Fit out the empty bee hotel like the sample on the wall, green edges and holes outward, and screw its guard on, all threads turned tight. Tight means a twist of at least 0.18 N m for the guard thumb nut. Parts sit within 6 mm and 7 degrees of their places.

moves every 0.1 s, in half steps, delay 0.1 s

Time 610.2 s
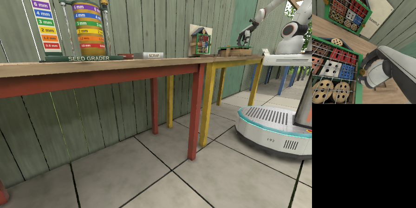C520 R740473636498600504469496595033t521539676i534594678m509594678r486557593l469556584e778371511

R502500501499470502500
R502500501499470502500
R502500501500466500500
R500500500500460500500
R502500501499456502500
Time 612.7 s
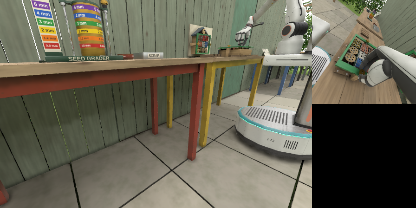C520 R739473637495600498411494454020t521544677i534585678m509587679r486557593l469556584e772373563

Rt501510497i499497498m499494497r500500497l501500497
Rt501513496i499496498m499492497r500500496l501501496
Ri499495498r500500496
R501498498500520500500t501512497r500500496l501501496
R500498497500554500500i499494498r500500496
R501498496501580498500t501513497m500492497r500501496l501501497
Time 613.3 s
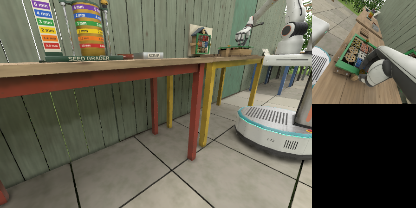C520 R740473637495600498409494459017t522546676i534584678m508586678r486557589l470557580e772372562

R501498496503592500500t501515496i499493498r500501496l500501497
R501498496503592500500t501516495m500491496r500501496l500501497
R499498494503590500500t501517495i499492497m500490496r500501496l500501497
R499500494504582498500r500501497l500501497
R499498494506566499500r499501497
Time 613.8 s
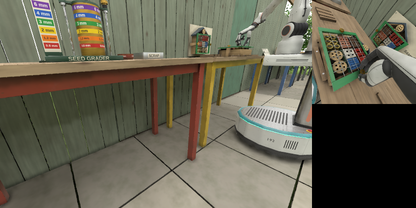C520 R739473637496600500407496537017t522547676i534584678m509586678r486558583l470558575e772368536

R500498497506556499500
R500500497503550500500r499502499
R500500497501546498500
R500500497501540498500
R500498497501534498500
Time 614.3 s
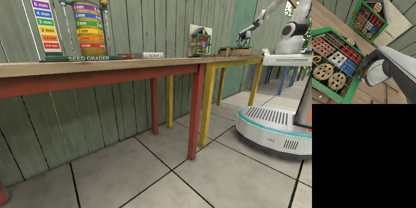C520 R739474637498600502439497579017t521547676i534584677m509586678r485560580l469559573e774369519

R501500496501532498500
R500500497501532498500
R500500497501530498500
R500498497501528498500
R500498497501530498500
